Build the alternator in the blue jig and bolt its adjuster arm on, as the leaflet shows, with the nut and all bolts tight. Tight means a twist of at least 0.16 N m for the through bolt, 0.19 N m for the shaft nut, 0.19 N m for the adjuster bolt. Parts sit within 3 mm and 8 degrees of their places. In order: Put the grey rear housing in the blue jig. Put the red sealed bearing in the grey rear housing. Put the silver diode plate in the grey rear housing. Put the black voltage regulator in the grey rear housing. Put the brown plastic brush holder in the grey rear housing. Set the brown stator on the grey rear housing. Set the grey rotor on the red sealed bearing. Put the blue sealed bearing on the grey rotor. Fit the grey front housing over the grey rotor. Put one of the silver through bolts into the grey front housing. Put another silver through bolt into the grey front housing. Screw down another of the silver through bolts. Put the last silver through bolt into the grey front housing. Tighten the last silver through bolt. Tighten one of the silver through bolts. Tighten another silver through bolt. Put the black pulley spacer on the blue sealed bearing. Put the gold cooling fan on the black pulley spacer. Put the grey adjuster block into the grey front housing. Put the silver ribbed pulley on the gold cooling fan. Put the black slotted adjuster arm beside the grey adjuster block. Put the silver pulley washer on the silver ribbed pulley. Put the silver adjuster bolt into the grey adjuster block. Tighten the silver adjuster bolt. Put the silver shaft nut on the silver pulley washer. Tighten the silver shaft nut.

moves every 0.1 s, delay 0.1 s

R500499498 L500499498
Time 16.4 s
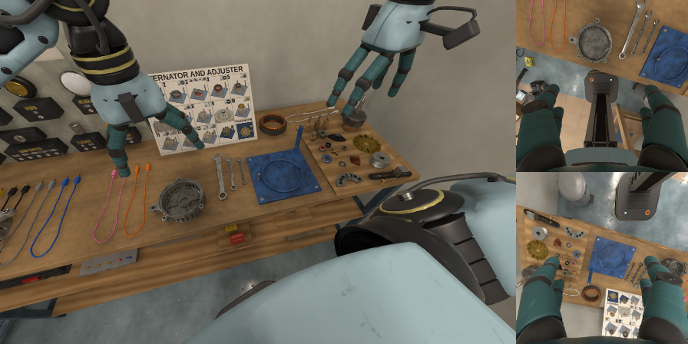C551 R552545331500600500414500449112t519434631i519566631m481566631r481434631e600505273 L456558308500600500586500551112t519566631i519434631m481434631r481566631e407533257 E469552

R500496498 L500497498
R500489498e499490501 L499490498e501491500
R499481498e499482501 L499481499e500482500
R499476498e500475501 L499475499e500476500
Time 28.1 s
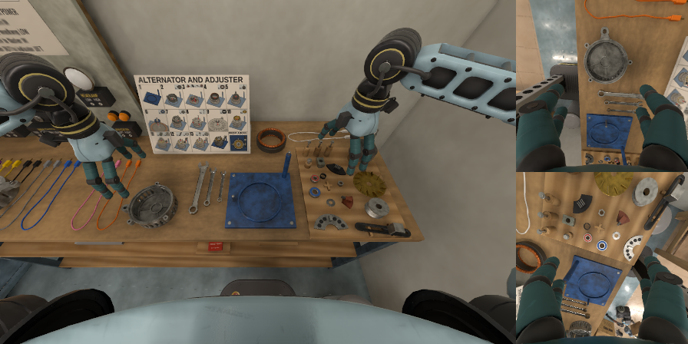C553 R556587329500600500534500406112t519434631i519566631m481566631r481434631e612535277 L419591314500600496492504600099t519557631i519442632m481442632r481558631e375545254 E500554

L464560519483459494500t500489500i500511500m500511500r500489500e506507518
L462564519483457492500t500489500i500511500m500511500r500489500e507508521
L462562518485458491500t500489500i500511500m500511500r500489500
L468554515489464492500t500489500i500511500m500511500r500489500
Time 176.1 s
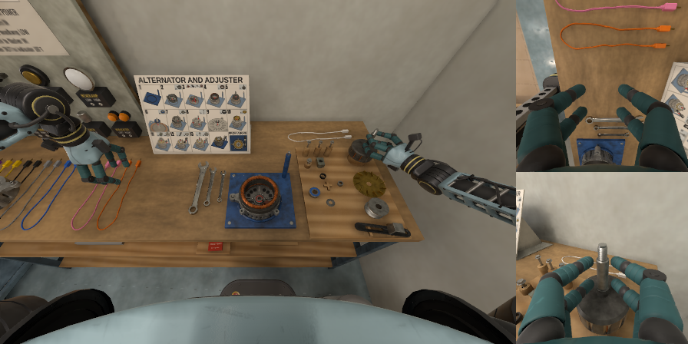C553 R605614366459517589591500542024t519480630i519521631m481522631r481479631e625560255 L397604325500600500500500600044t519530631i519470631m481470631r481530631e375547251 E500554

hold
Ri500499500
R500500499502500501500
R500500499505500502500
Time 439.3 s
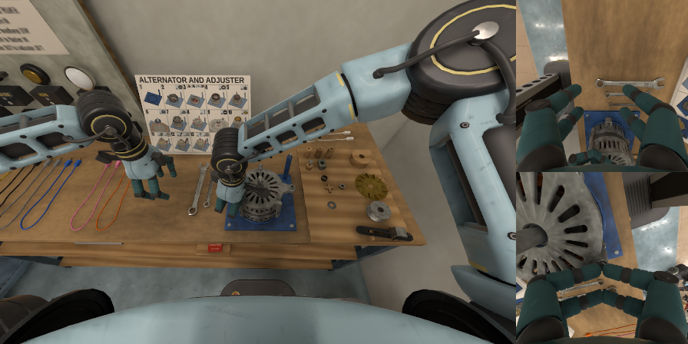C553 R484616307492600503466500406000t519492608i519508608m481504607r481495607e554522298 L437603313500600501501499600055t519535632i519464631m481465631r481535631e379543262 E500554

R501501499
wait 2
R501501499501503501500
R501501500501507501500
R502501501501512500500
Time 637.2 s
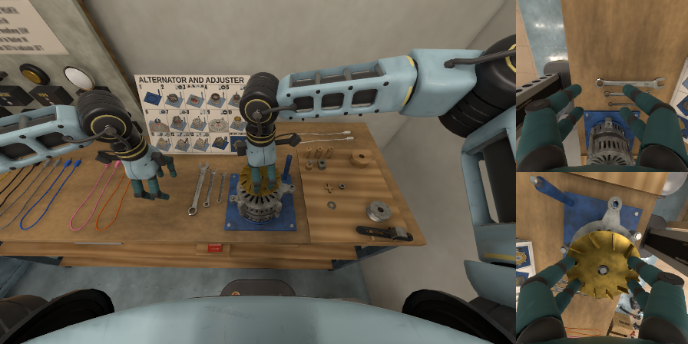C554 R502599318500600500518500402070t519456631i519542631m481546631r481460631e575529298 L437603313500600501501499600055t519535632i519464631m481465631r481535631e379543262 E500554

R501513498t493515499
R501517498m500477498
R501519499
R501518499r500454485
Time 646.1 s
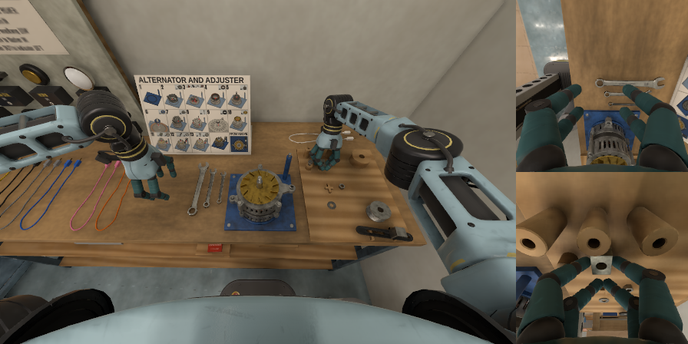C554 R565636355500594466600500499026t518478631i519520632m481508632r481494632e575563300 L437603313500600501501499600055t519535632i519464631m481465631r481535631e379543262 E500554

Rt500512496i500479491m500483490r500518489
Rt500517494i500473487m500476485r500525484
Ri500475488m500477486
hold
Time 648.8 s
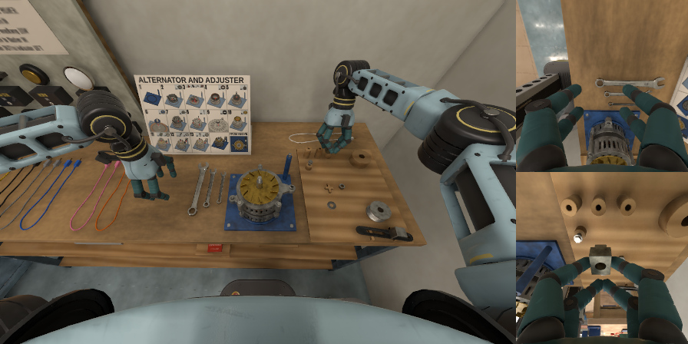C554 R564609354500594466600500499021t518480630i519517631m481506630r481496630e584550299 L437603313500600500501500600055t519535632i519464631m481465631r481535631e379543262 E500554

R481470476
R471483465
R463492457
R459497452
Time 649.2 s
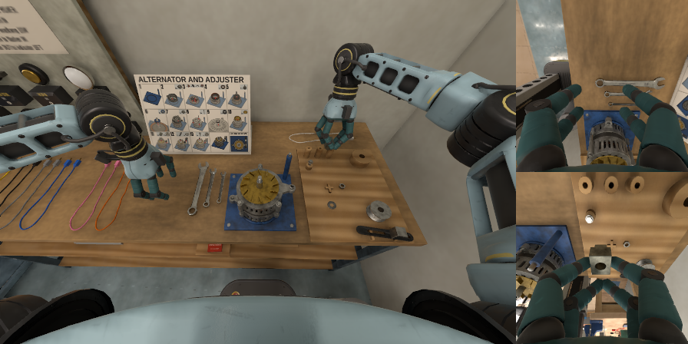C554 R557600347500594467600500499021t518480630i519517631m481506630r481496630e589543296 L437602313500600500501500600055t519535632i519464631m481465631r481535631e379543262 E500554

R456499450499501501500
R456499449
R456500449
R457500450
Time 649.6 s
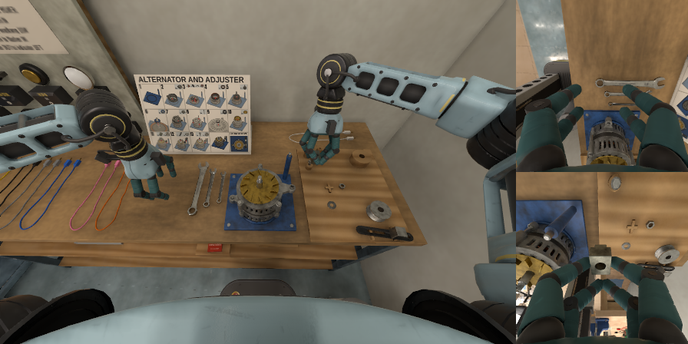C554 R543599331500594467600500499021t518480630i519517631m481506630r481496630e595542293 L437602313500600500501500600055t519535632i519464631m481465631r481535631e379543262 E500554

R459500453498500501500
R466503460
R474506469
R484509480
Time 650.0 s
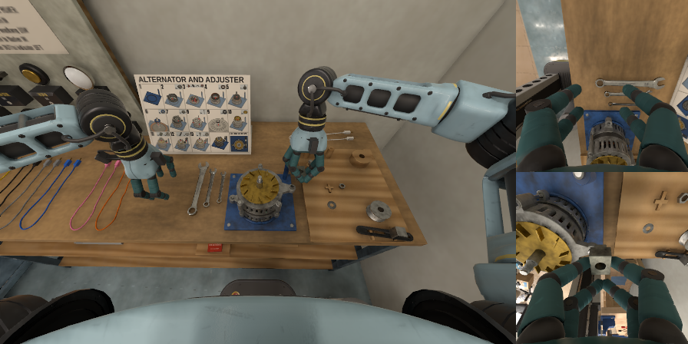C553 R530600317500594466600500499021t518480630i519517631m481506630r481496630e594541294 L437602313500600500501500600055t519535632i519464631m481465631r481535631e379543262 E500554

R492510489
R498508495
hold
hold
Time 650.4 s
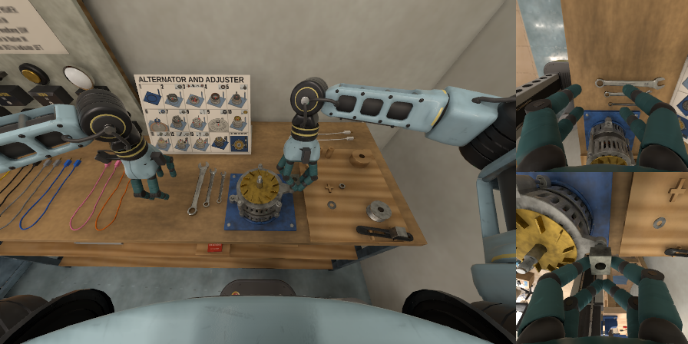C554 R527603314499594465600500499021t518480630i519517631m481506630r481496630e593543294 L437602313500600501501499600055t519535632i519464631m481465631r481535631e379543262 E500554

R500500499
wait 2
R500501499
R500502499
R500504499
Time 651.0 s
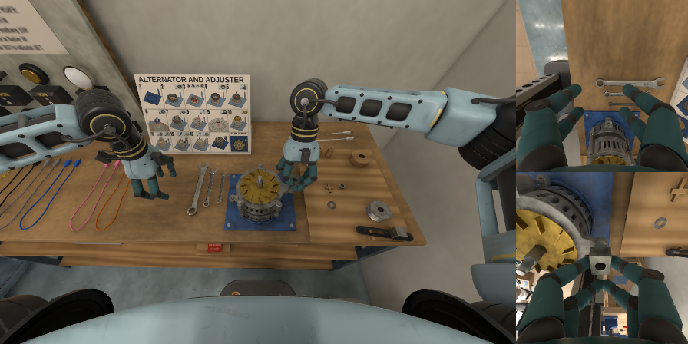C554 R527603314499594465600500499021t518480630i519517631m481506630r481496630e593543294 L437602313500600501501499600055t519535632i519464631m481465631r481535631e379543262 E500554

R500506499499500500500
R500506499
R500506500e497501502
R500506500e498498501
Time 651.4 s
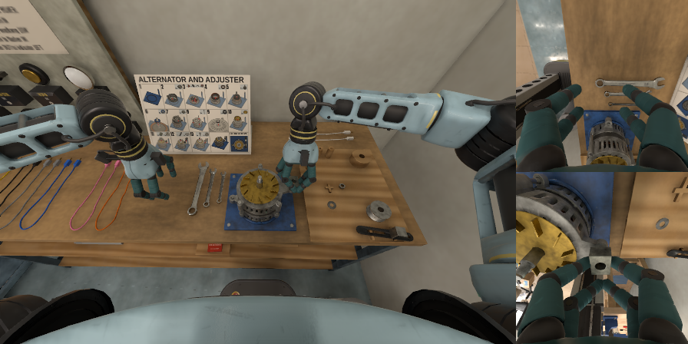C553 R527605314499593464600500499021t518480630i519517631m481506630r481496630e593544295 L437602313500600501501499600055t519535632i519464631m481465631r481535631e379543262 E500554

R500507499e498499501
R501507499t500516494i500476490e500502500
R501507499
R501506499
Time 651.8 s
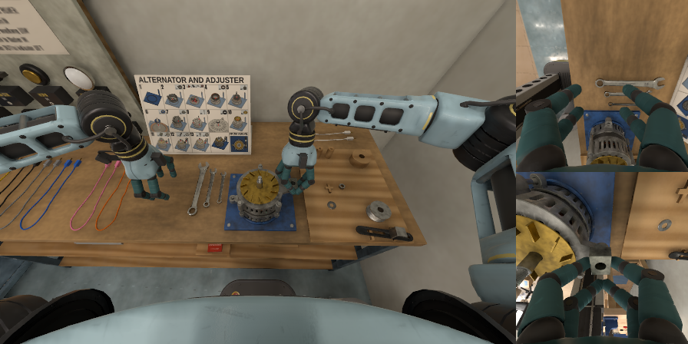C554 R527608314499593464600500499021t518480630i519517631m481506630r481496630e592544295 L437602313500600501501499600055t519535632i519464631m481465631r481535631e379543262 E500554

hold
hold
hold
R501501499t500512496i500481492m500483490r500518490
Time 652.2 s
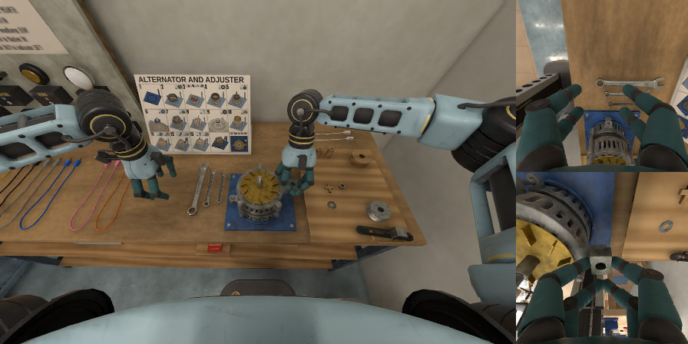C553 R527609314499593464600500499021t518480630i519517631m481506630r481496630e592545295 L437602313500600501501499600055t519535632i519464631m481465631r481535631e379543262 E500554

Rt500504499i500493498m500494497r500506497
R501500499t500499500i500501500m500501500r500499500
Rt500497500i500503500m500503500r500497500
Rt500495500i500505500m500505500r500495500
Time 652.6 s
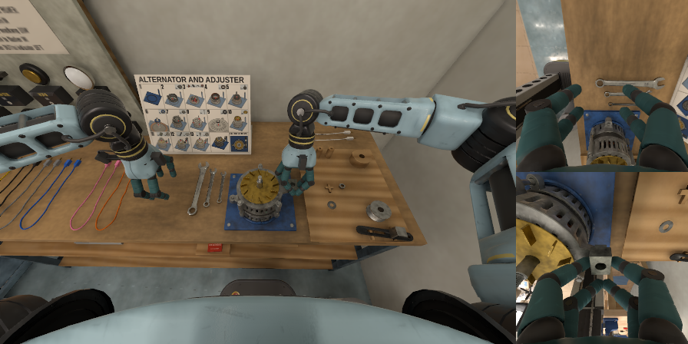C553 R527609314499593464600500499024t518479630i519519631m481508631r481494631e592545295 L437602313500600501501499600055t519535632i519464631m481465631r481535631e379543262 E500554

Rt500482500i500517499m500524500r500474500
Rt500476501i500521500m500530501r500467501
Rt500484501i500517500m500526500
hold
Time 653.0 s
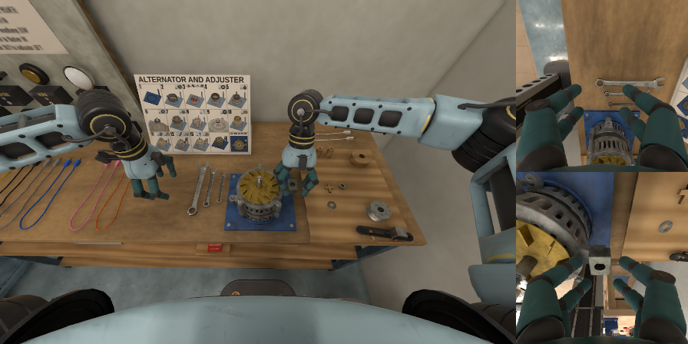C553 R527609314499593464600500499053t518465631i519534631m481529632r481471632e592545295 L437602313500600501501499600055t519535632i519464631m481465631r481535631e379543262 E500554

Rt500492500r500493499
Rm500503500
Rt500492500
Rt500491499
Rt500490499
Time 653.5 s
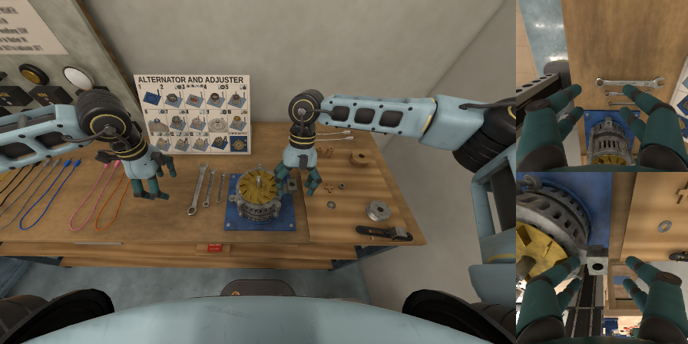C553 R527609314499593464600500498061t518462631i519540631m481540631r481460631e592545295 L436602313500600501501499600055t519535632i519464631m481465631r481535631e378543262 E500554

R497498499t501489499
R497493499t501489499
R497487498t501488499
R498480498500500500500
R501476498501502500500t500489500
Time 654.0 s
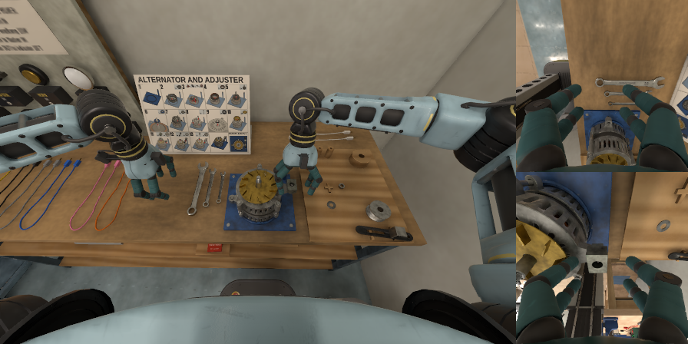C554 R527608314499593464600500498063t519460631i519540631m481540631r481460631e592544295 L436602313500600501501499600055t519535632i519464631m481465631r481535631e378543262 E500554

R514480497502507500500t499500501
R532487496504514499500t499507501
R554494495507523499500t499509501
R570497494509531498500t500506500
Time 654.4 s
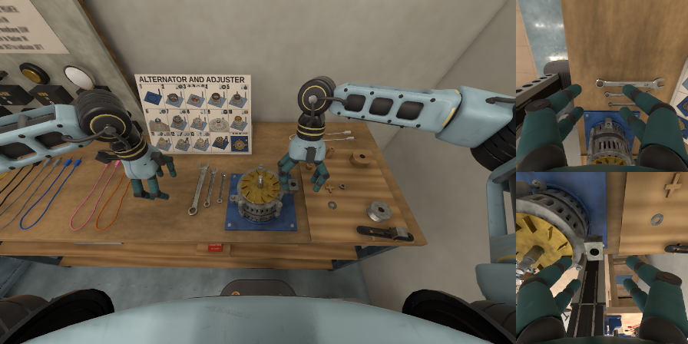C554 R531601313497594466600500491070t519454631i519540631m481540631r481460631e598542291 L437602313500600500501500600055t519535632i519464631m481465631r481535631e379543262 E500554

R580499492510536497500
R585499492511538495500e554506428
R586500491510539493500e544508426
R586500492509540492500
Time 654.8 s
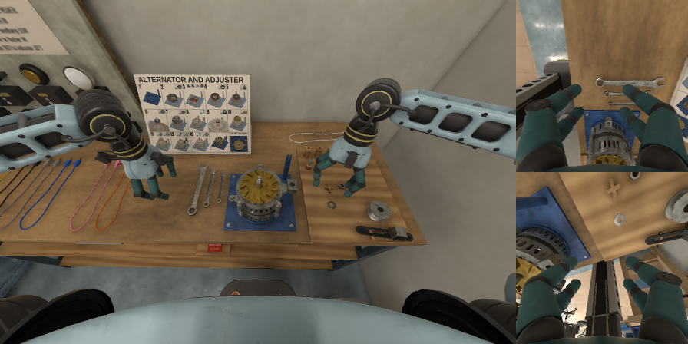C553 R555601312489597480589501455064t519459631i519540631m481540631r481460631e617543271 L436602313500600501501499600055t519535632i519464631m481465631r481535631e378543262 E500554

R586500491508540491500
R584501492507539490500
R574504493506534490500
R561510494504528491500
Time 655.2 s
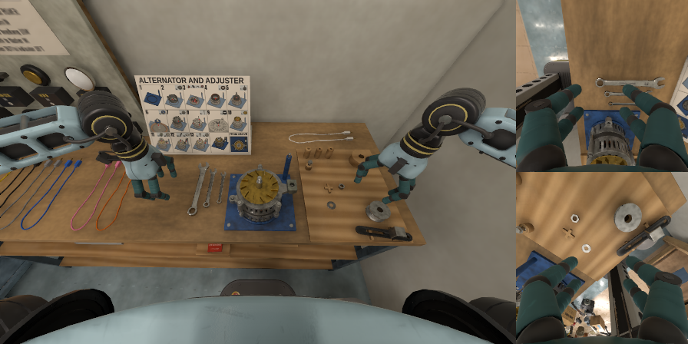C553 R583602310491600495561501421064t519460631i519540631m481540631r481460631e627548248 L436603313500600501501499600055t519535632i519464631m481465631r481535631e379543263 E500554

R542521496502519493500
R525531497501512495500
R511541498
R504546499
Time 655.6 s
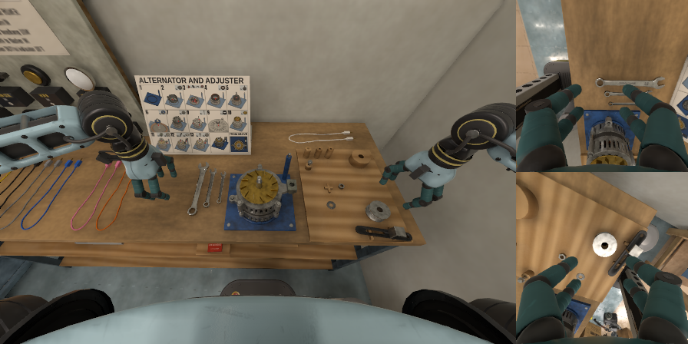C553 R599608309498600500539500408064t519460631i519540631m481540631r481460631e628551238 L436603313500600501501499600055t519535632i519464631m481465631r481535631e379543263 E500554

R501546499
R500543498
R500534498
R500523498
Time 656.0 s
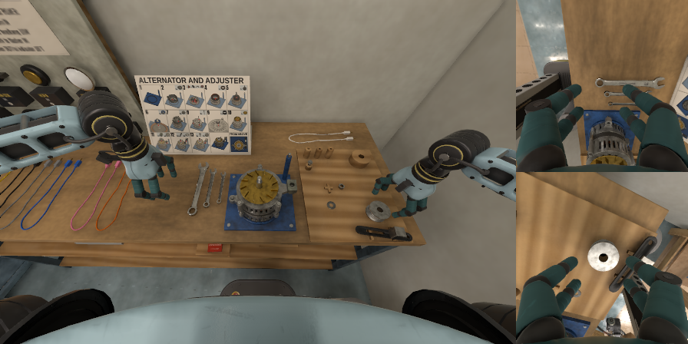C553 R601622309500600499536500407064t519460631i519540631m481540631r481460631e628551240 L436603313500600501501499600055t519535632i519464631m481465631r481535631e379543263 E500554

R500513499
R499505499
hold
hold
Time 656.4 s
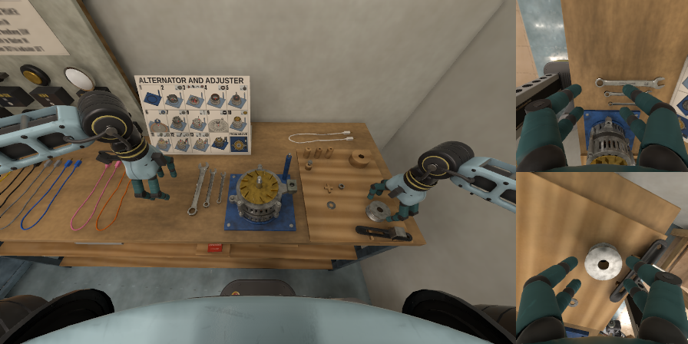C553 R601629309500600500537500407064t519460631i519540631m481540631r481460631e628552241 L436603313500600501501499600055t519535632i519464631m481465631r481535631e379543263 E500554

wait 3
R499500500
hold
hold
R499499500
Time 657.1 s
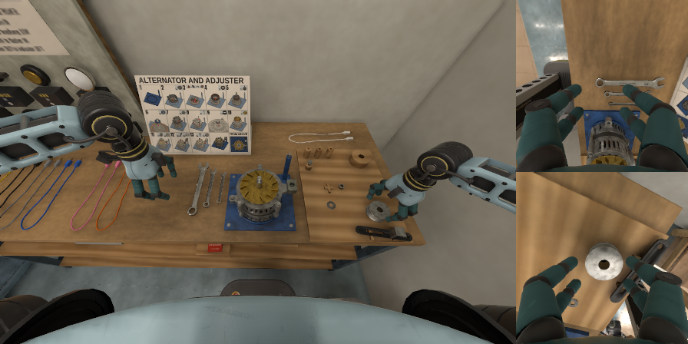C553 R600629309500600500537500407064t519460631i519540631m481540631r481460631e628552241 L436603313500600501501499600055t519535632i519464631m481465631r481535631e379543263 E500554

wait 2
R501502499
R501506498
R502510497
R502513497
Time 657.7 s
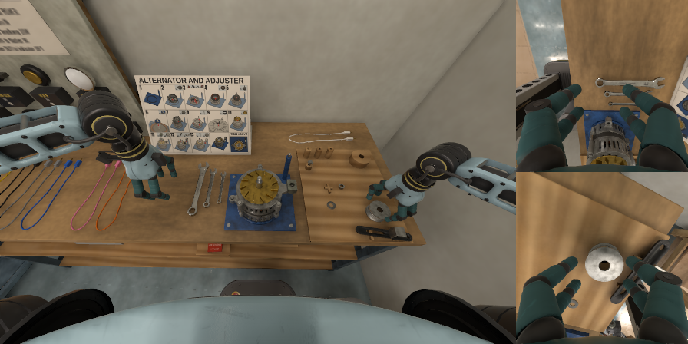C553 R600630309500600500537500407064t519460631i519540631m481540631r481460631e628552241 L436603313500600501501499600055t519535632i519464631m481465631r481535631e379543263 E500554

R501514498
R500514498
R500511499501500500500
R500508499
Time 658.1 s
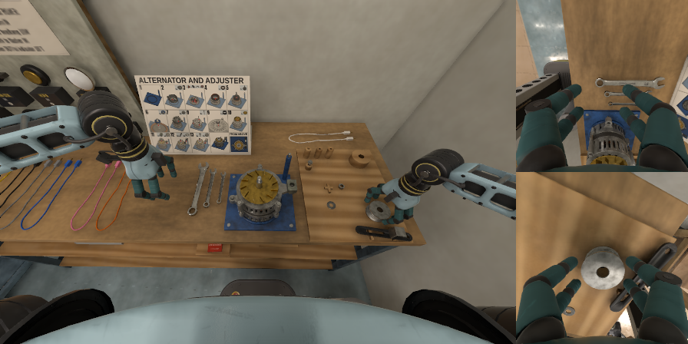C553 R601635309500600500537500407064t519460631i519540631m481540631r481460631e628552242 L436603313500600501501499600055t519535632i519464631m481465631r481535631e379543263 E500554

R500505499
hold
hold
hold
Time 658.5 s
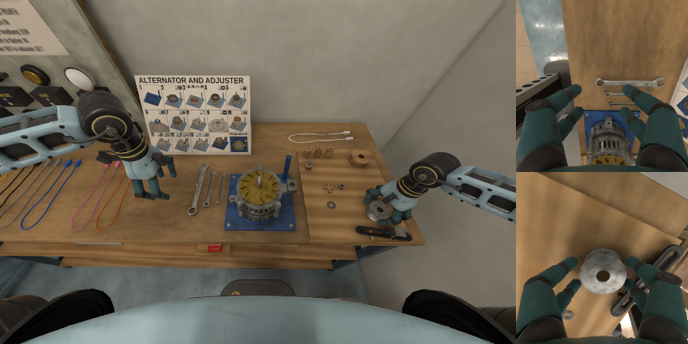C553 R601637309500600501537501407064t519460631i519540631m481540631r481460631e628553243 L436603313500600501501499600055t519535632i519464631m481465631r481535631e379543263 E500554

hold
Rt500512500i500488500m500488500r500512500
hold
Rt500501500i500498500m500498500r500502500
Rt500507498i500487497m500487497r500513497
Rt500517495i500471491m500471491r500528491
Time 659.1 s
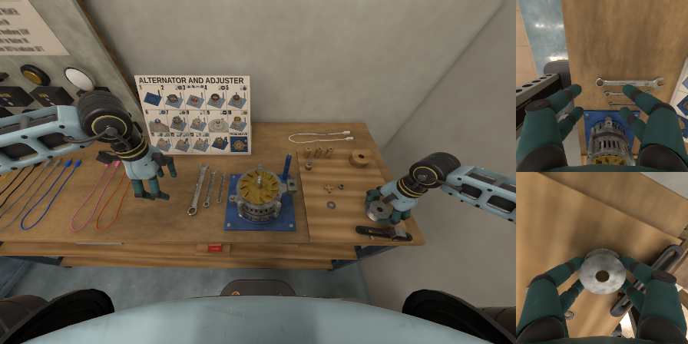C553 R601637309500600501537501407049t519468631i519533632m481533632r481468631e628553243 L436603313500600501501499600055t519535632i519464631m481465631r481535631e379543263 E500554

Rt500529490i500456481m500456481r500543481
Rt500528490i500456479m500456479r500544479
Rt500525492i500459482m500459482r500541482
Rt499523493i500463484m500463484r500538484
Rt499521494i500465486m500465486r500535486
Rt499519495i500467488m500467488r500533488
Rt499518495i500468488m500468488r500532488
Ri500469489m500469489r500531489
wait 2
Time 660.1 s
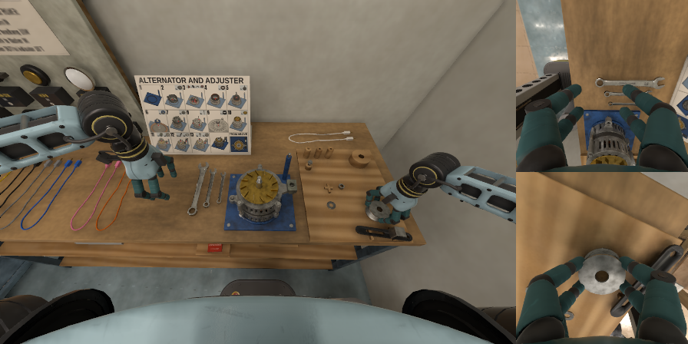C553 R601637309500600500537500407044t519470630i519530631m481530631r481470631e628553243 L436603313500600501501499600055t519535632i519464631m481465631r481535631e379543263 E500554

R500497499m500470489
R500496499
R499494499
R499491499
R499487499
R499483499
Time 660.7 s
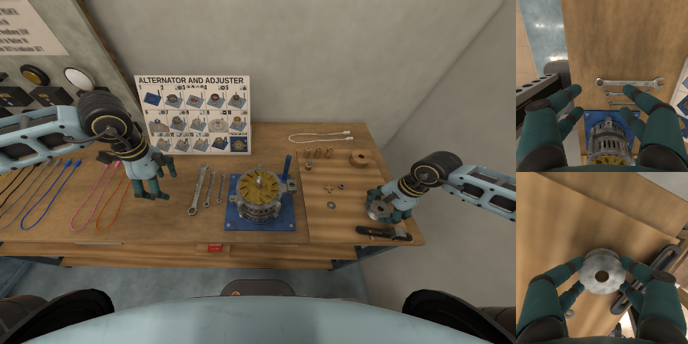C553 R601635309500600500537500407044t519470630i519530631m481530631r481470631e628552242 L436603313500600501501499600055t519535632i519464631m481465631r481535631e378543262 E500554

R500475499
R500471499
R499473499
R499479499
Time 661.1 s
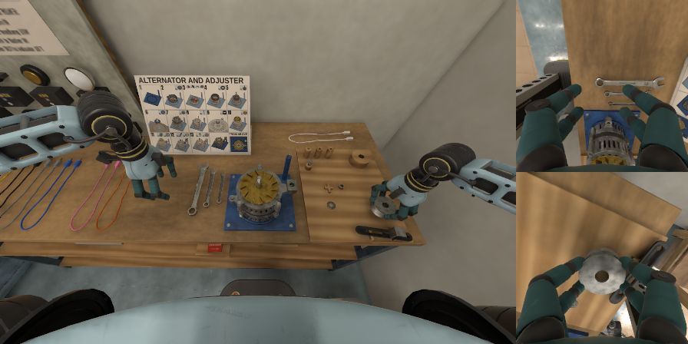C553 R601628309500600501537501407044t519470630i519530631m481530631r481470631e628552240 L436603313500600500501500600055t519535632i519464631m481465631r481535631e378543262 E500554

hold
R499493499
hold
hold
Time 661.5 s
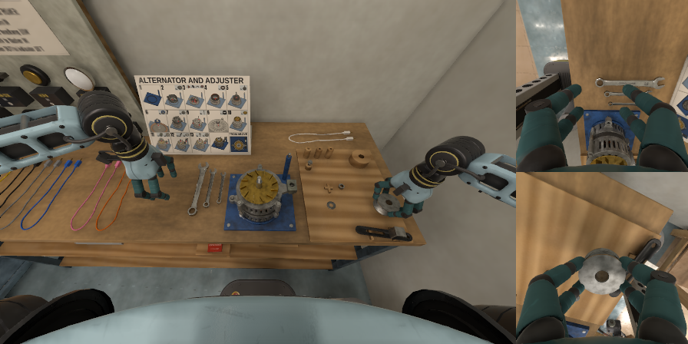C553 R601624309500600501537501407044t519470630i519530631m481530631r481470631e628551239 L436603313500600500501500600055t519535632i519464631m481465631r481535631e378543262 E500554

hold
R500491499
R500482499
R499466499
R499451499t499517496
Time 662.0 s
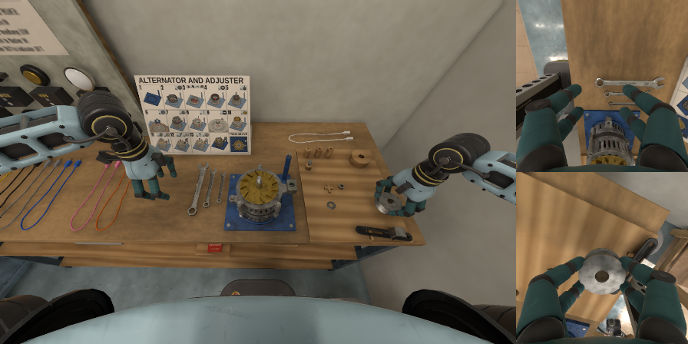C553 R601621309500600501537501407044t519470630i519530631m481530631r481470631e628551238 L436603313500600501501499600055t519535632i519464631m481465631r481535631e378543262 E500554

R499438499
R499432499
R494436499
R486445500
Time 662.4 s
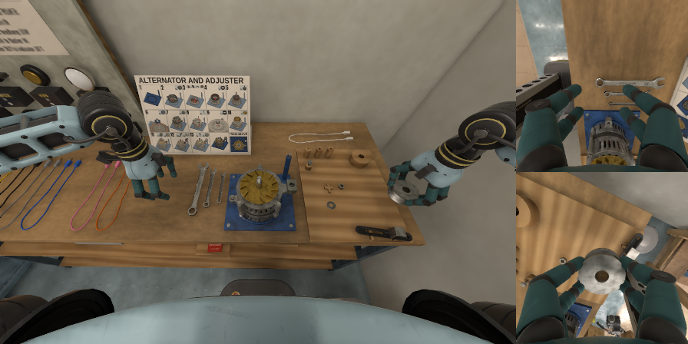C553 R601602309500600501537501407044t519470630i519530631m481530631r481470631e628550236 L436603313500600501501499600055t519535632i519464631m481465631r481535631e378543263 E500554

R471461501
R457476503
R443488504
R435494505
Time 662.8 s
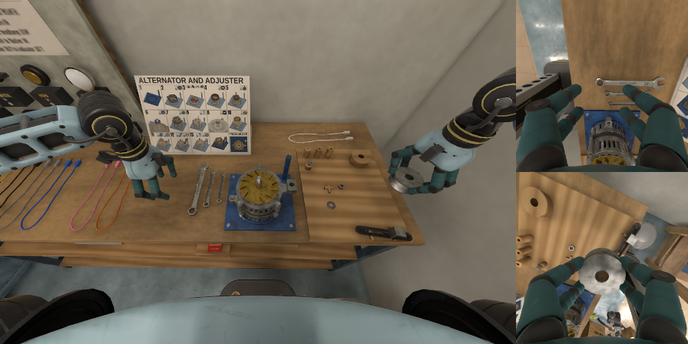C553 R591590310500600501537501407044t519470630i519530631m481530631r481470631e628548242 L436603313500600501501499600055t519535632i519464631m481465631r481535631e378543263 E500554

R430497505e487488549
R429498505500500500500e482485553
R428498505
R428498504
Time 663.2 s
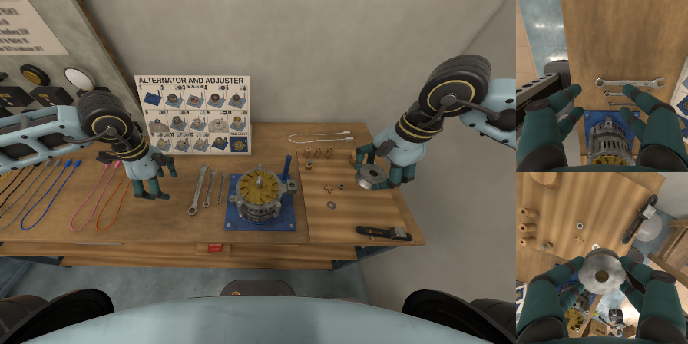C553 R569589312501600500537500407044t519470630i519530631m481530631r481470631e624545257 L436603313500600501501499600055t519535632i519464631m481465631r481535631e379543262 E500554

R428498504
R428499505
R428499505e453488553
R428499505e449488549
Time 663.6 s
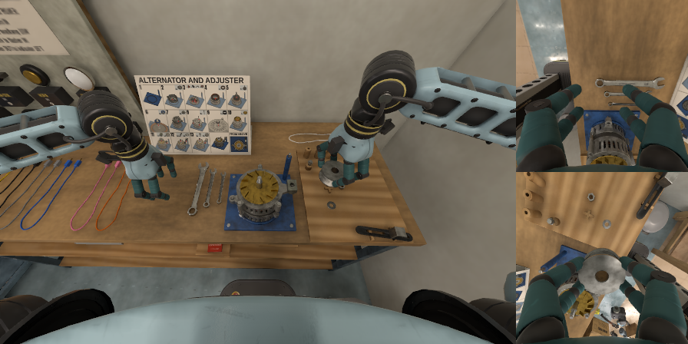C553 R546589314501600500537500407044t519470630i519530631m481530631r481470631e614540275 L436603313500600501501499600055t519535632i519464631m481465631r481535631e379543262 E500554

R428498505
R429498504
R430499504
R432499504501500500500
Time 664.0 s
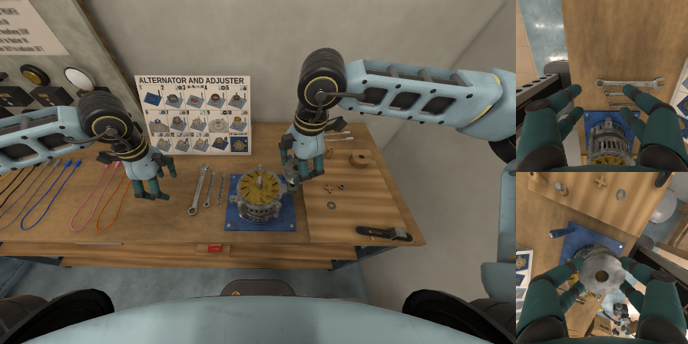C554 R523589316501600500537499407044t519470630i519530631m481530631r481470631e597537291 L437603313500600501501499600055t519535632i519464631m481465631r481535631e379543262 E500554

R442501504
R455504503
R472507501
R486509500
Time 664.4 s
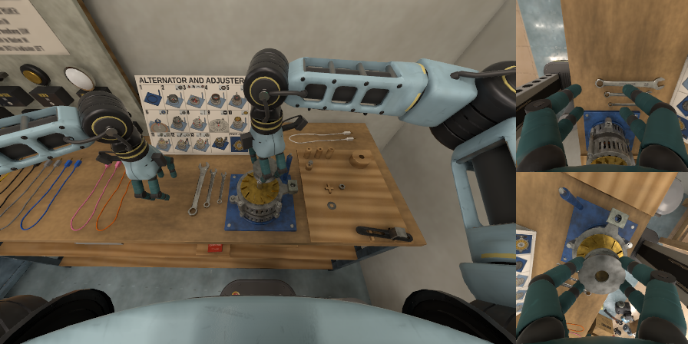C554 R505590318502600500537499407044t519470630i519530631m481530631r481470631e580536299 L437603313500600500501500600055t519535632i519464631m481465631r481535631e379543262 E500554

R495507499
hold
hold
R501499499
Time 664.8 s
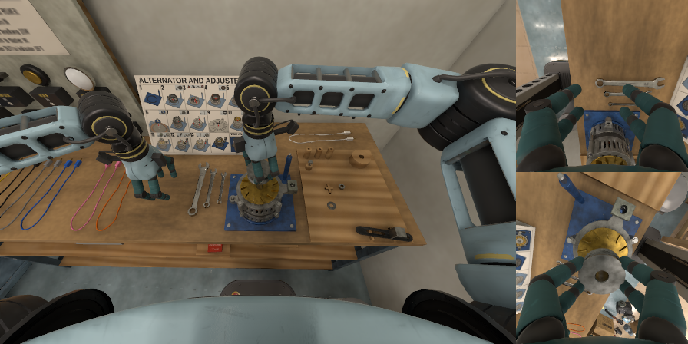C554 R502593318502600501537500407044t519470630i519530631m481530631r481470631e576537300 L437603313500600501501499600055t519535632i519464631m481465631r481535631e379543262 E500554

hold
hold
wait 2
R503498499
hold
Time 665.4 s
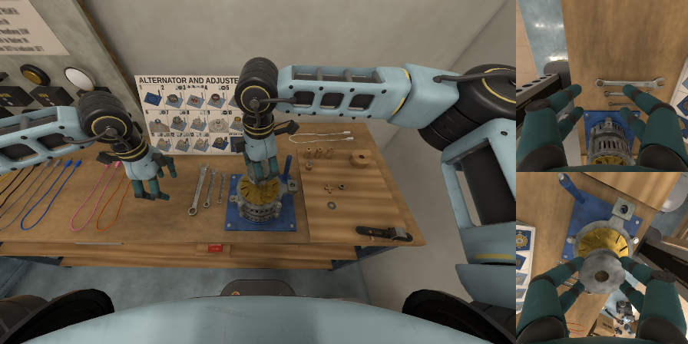C554 R502593318501600501537500407044t519470630i519530631m481530631r481470631e576538300 L437603313500600501501499600055t519535632i519464631m481465631r481535631e379543262 E500554

hold
hold
R501499498
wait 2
R501499498
R501501498
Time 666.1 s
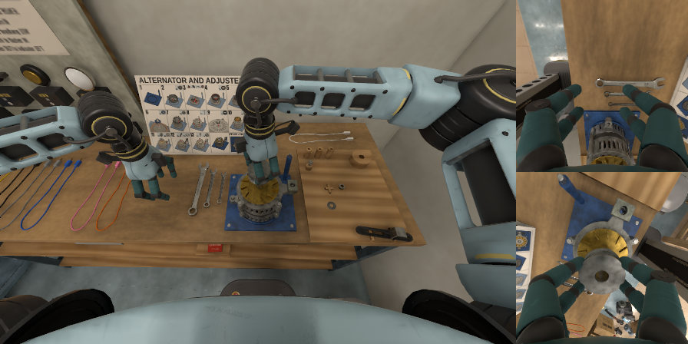C554 R502593318501600501537500407044t519470630i519530631m481530631r481470631e576538300 L437603313500600501501499600055t519535632i519464631m481465631r481535631e379543262 E500554

R501503498
R501504498
R501504498499500501500
R501503498
